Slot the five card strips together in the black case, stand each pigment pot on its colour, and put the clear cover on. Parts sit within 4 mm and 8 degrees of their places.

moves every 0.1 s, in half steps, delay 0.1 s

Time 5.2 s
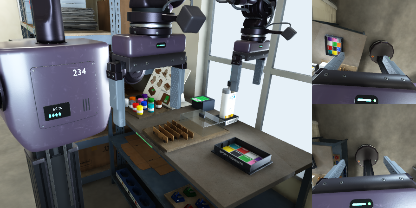C521 R494540345500600500423500436110e408471365 L562548416500600500423500436110e510481471

R494460501e506462499 L496458502e504460495
R496458499e506462499 L497456500e502460494
R497460500e506462499 L496458499e502460494
R496462502e506462499 L494460501e504462495
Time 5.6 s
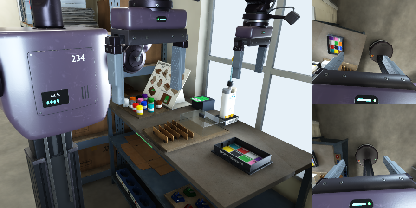C521 R494532345500600500423500436110e408462365 L563539416500600500423500436110e510472471

R494460501e506462499 L496460502e504462495
R497462500e507464498 L497464500e505462497
R497470500e508464494 L497470500e508466499
R496482502e507476495 L497482500e508476499
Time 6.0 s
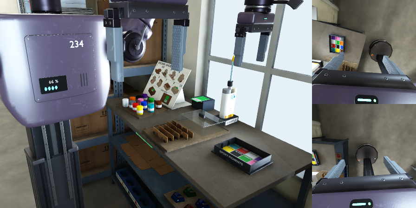C521 R494523345500600500423500436110e408453365 L562531416500600500423500436110e510463471

L497492500
R496498499
hold
hold
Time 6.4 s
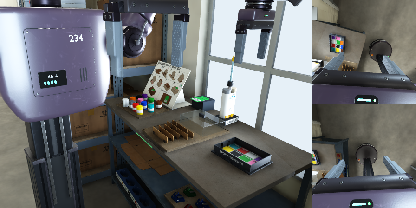C521 R494522345500600500423500436110e408450364 L563530416499600500423499436110e510460472

L494496501
hold
L497498500
L500502500500500497500
